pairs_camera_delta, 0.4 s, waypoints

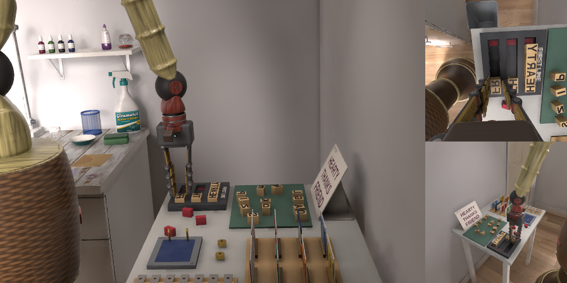R -87 122 1444, 7 96 27, 99 -4 -11, 30. Base. Camera 550, -6 -96 -27

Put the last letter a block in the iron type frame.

position x=+63 y=-23 z=-35 rotation rx=-0.3 ry=-3.3 rz=-0.5 | base forward=+0 left=+0 turn_left=+0.0
